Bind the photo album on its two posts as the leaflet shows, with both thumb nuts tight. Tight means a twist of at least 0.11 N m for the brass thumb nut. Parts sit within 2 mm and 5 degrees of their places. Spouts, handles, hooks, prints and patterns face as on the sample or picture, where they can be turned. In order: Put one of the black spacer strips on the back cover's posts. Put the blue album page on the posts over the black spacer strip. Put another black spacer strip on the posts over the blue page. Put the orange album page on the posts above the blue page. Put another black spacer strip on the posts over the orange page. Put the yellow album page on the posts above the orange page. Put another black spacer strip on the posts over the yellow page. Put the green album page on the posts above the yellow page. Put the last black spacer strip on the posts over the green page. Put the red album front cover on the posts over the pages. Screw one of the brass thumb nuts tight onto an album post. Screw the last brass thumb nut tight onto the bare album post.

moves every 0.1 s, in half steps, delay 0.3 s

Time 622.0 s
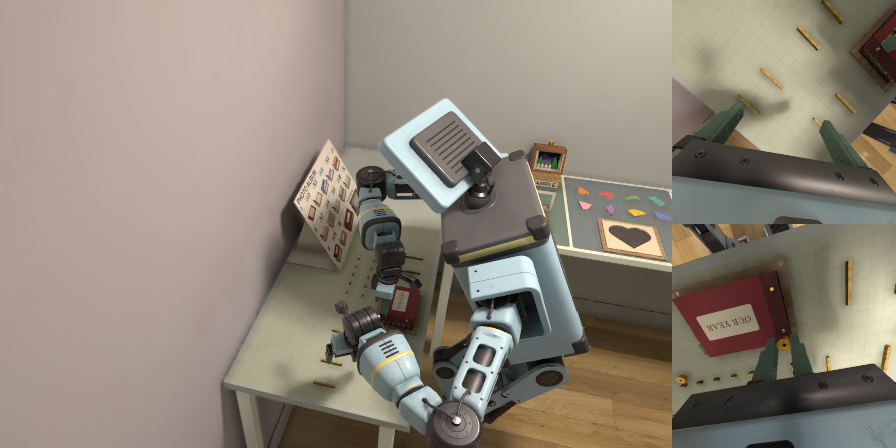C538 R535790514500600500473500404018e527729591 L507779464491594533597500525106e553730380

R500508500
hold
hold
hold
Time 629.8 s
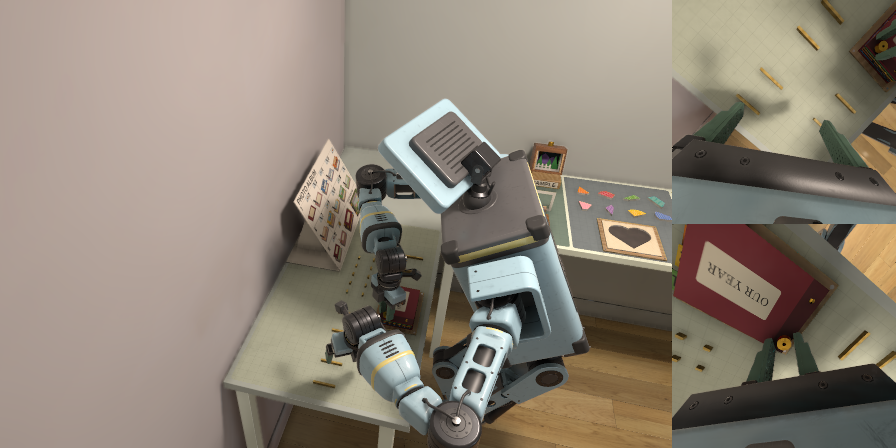C538 R536796514500600500567500426027e526726590 L507779464491594533597500525106e553730380

R500500500500438500500
R500500500500478500500
hold
hold
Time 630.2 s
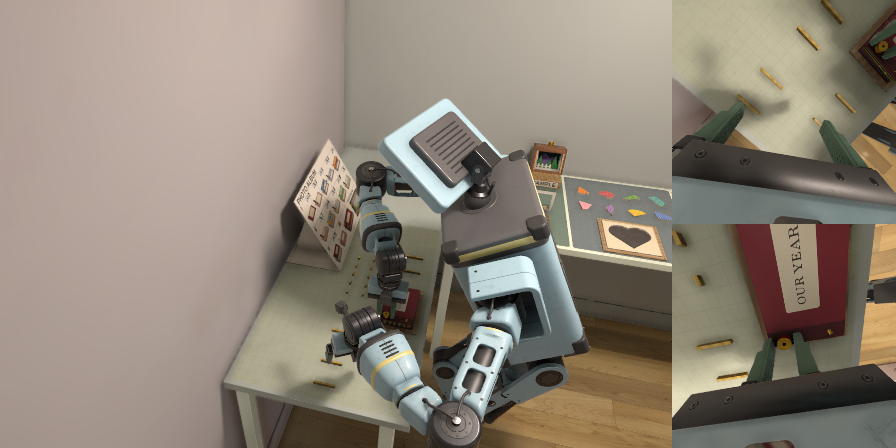C538 R536796514500600500600500491027e526723589 L507779464491594533597500525106e553730380

R500500500500516500485
R500502500500536500500
R500502500500566500500
R500502500500592500500
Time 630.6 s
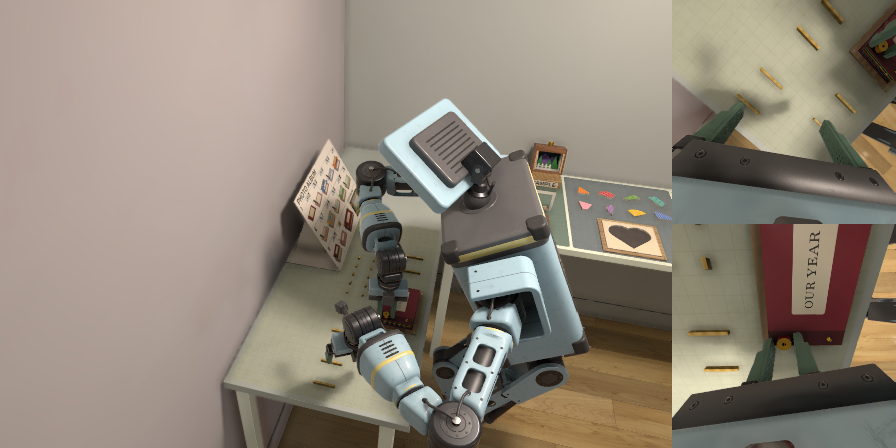C538 R536796514500600500600500494027e526723589 L507779464491594533597500525106e553730380

R500502500500606500500
R500502500500608500500
R500502500499608498500
R500502500499606498500
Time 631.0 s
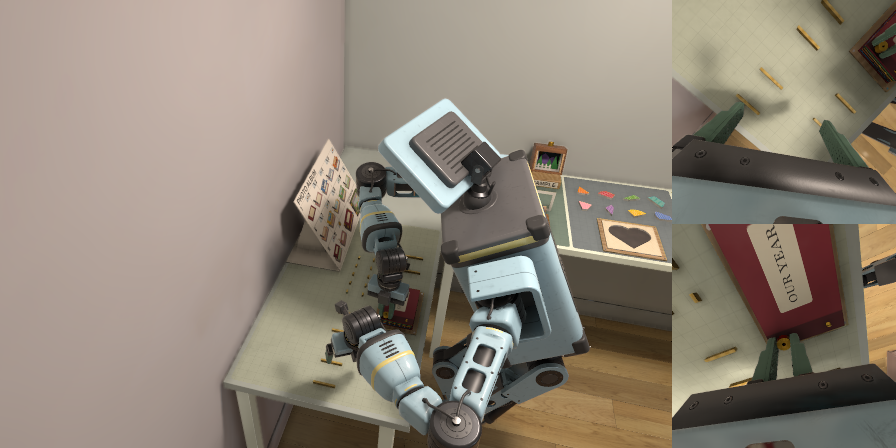C538 R536796514500600500582500442018e526726590 L507779464491594533597500525106e553730380

R500502500500606500500
R500502500500608500500
R500502500500608500500e502512503
R500502500500608500500
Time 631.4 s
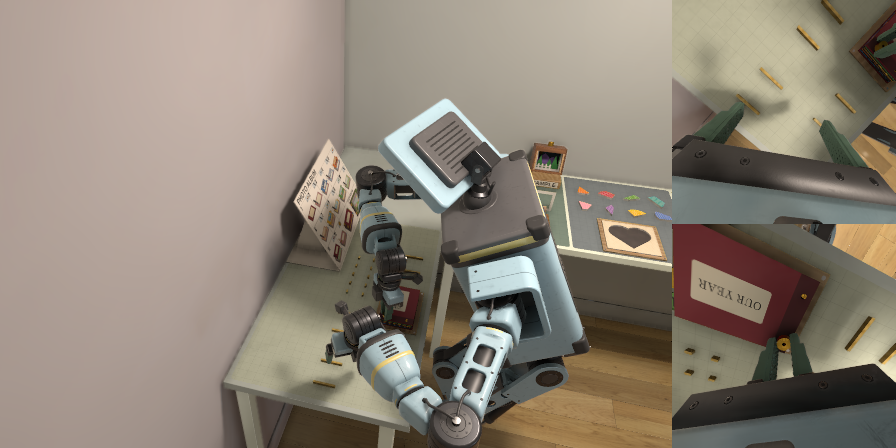C538 R536796514500600500515500401018e527729590 L507779464491594533597500525106e553730380

R500502500498608501500
R500502500498606501500
R500502500499608498500
R500502500499608498500
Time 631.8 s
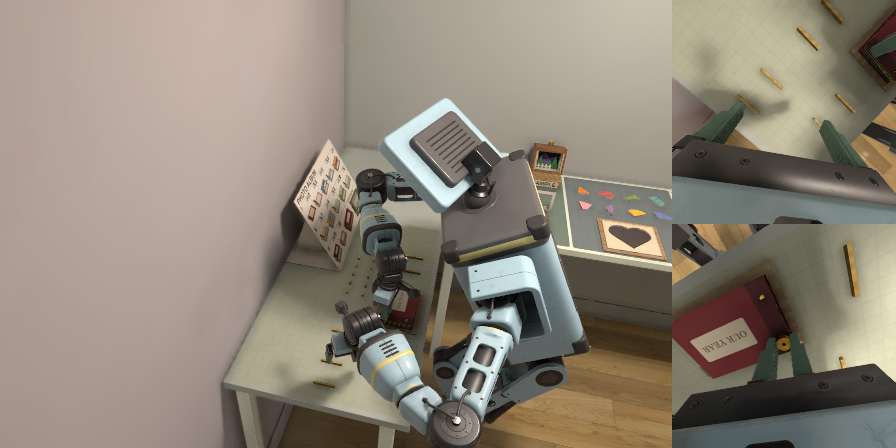C538 R536796514500600500447500415018e527731590 L507779464491594533597500525106e553730380

R500502500500606500500
R501502502500606500500e504516502
R501502502500608500500
R501502502500608500500
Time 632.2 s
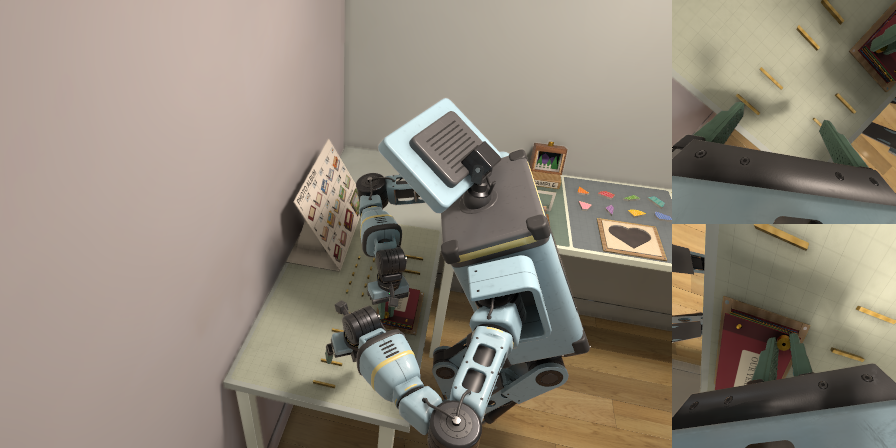C538 R536796514500600500401500489018e528737591 L507779464491594533597500525106e553730380

R500502500500606500500
R501502502500606500500
R501502502500608500500
R501502502499608498500
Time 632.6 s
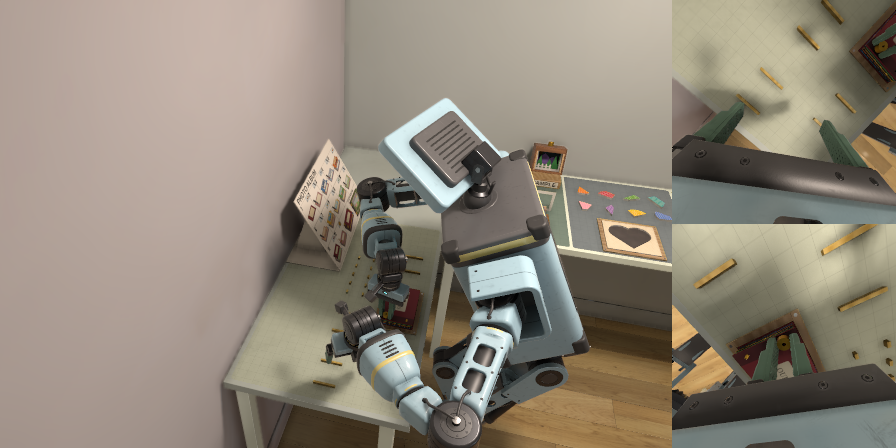C538 R536796514500600500423500564018e529741591 L507779464491594533597500525106e553730380

R501502502499608498500e507522500
R501502502500606500500
R501502502500606500500
R501502502500608500500
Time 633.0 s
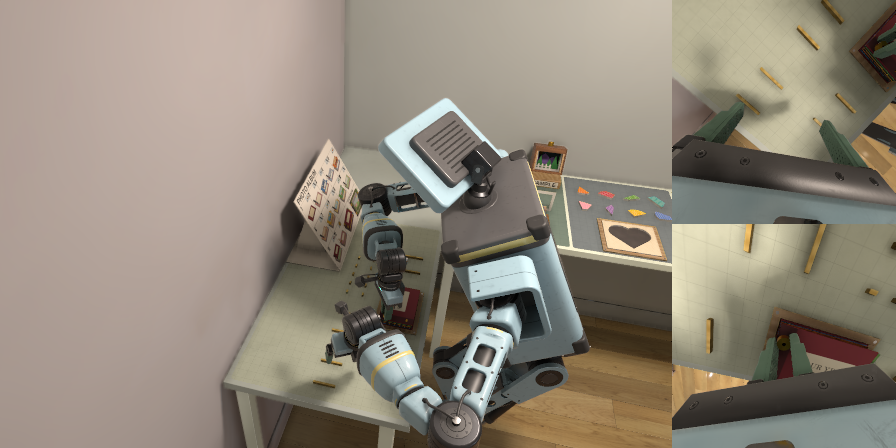C538 R536796514500600499494501600018e531747592 L507779464491594533597500525106e553730380

R501502502500608500500
R501502502499600498500
R501502502499562498500
R501502502500522500500
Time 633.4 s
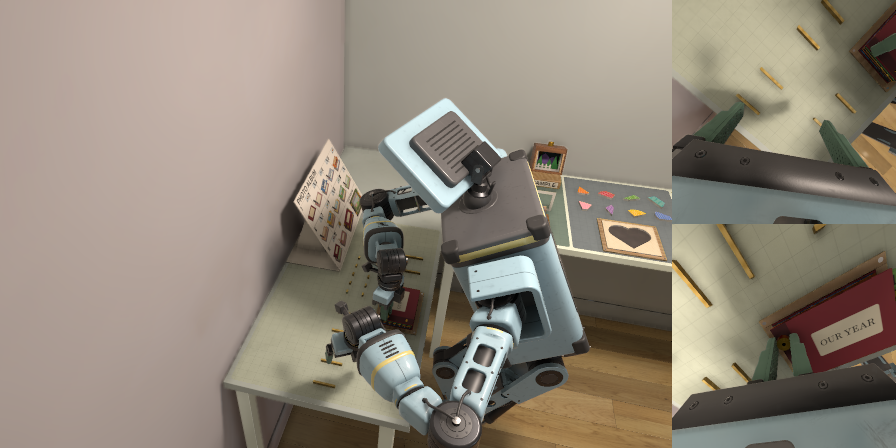C538 R536796514499600500568501574018e533753591 L507779464491594533597500525106e553730380

hold
hold
R501502502502484499510
R501502502502462499509
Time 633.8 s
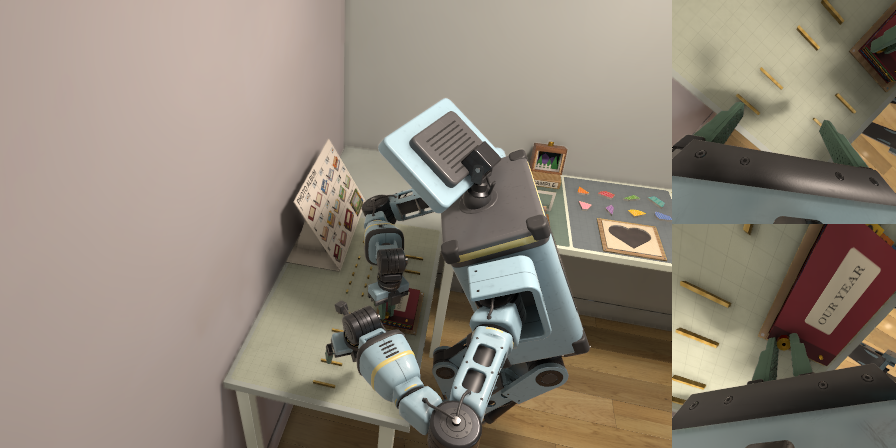C538 R536795514500600499590501543018e534756590 L507779464491594533597500525106e553730380

R500500500500432500500
R500498500500406500500
R500498500500394500500
R500500500500392500500e486464504
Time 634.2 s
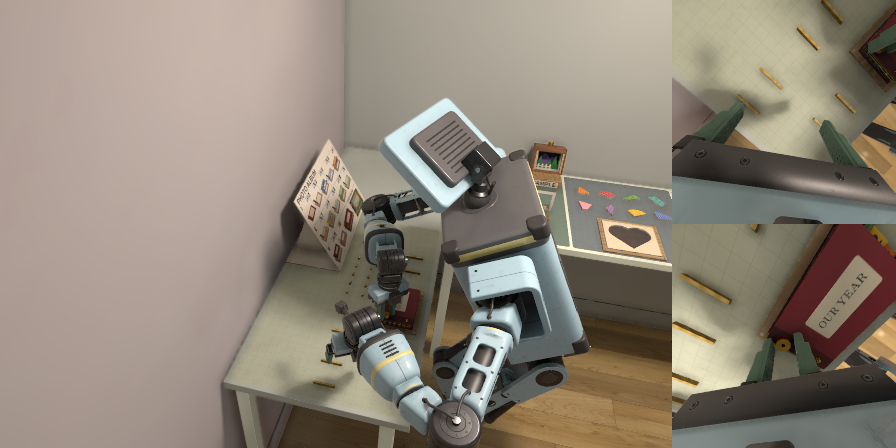C538 R536796514500600500584500554027e534755590 L507779464491594533597500525106e553730380

R499500498498392501500
R499498498498392501500
R500498500500392500500
R500500500500392500500
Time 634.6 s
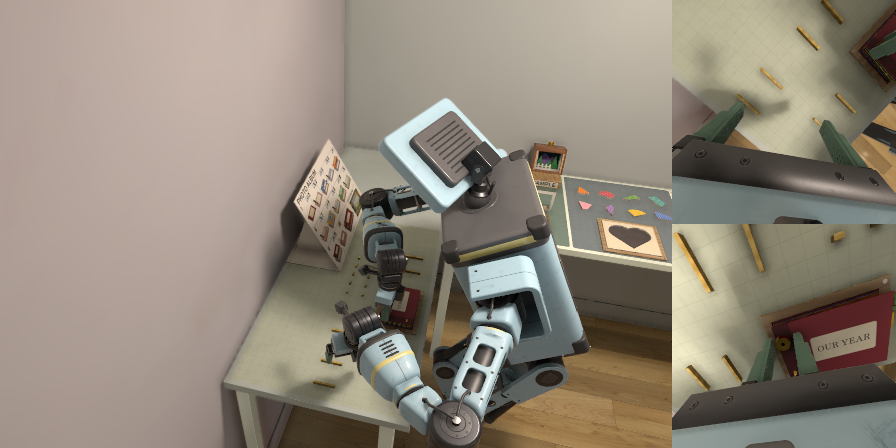C538 R536796514500600500514500599027e530746591 L507779464491594533597500525106e553730380

R500500500500392500500
R500500500500392500500
R500500500500392500500
R500500500500392500500
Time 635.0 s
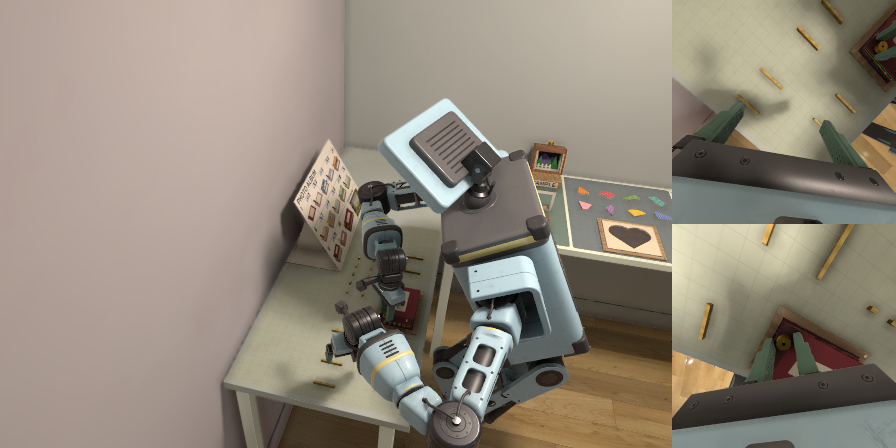C538 R536796514500600499438500578027e529741592 L507779464491594533597500525106e553730380

R500500500500392500500
R499498498500392500500e494472499
R500500500500392500500
R500500500500392500500
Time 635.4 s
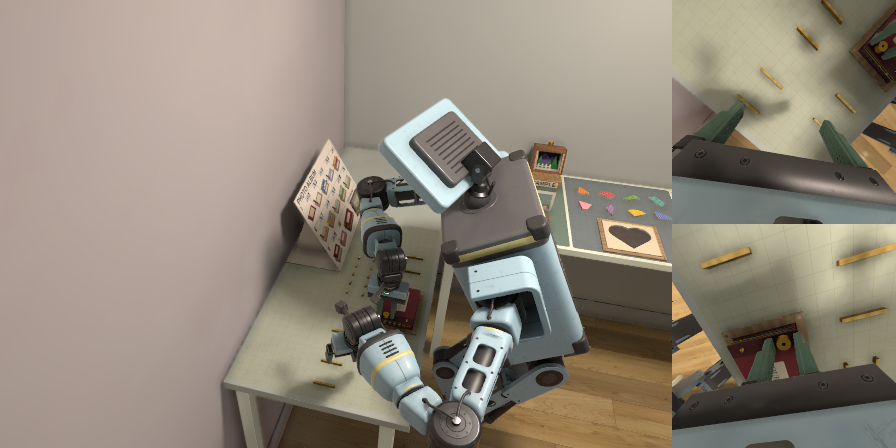C538 R536796514500600500402500519027e528738591 L507779464491594533597500525106e553730380

R500500500500392500500
R500498500500392500500
R500500500500392500500
R500500500500392500500
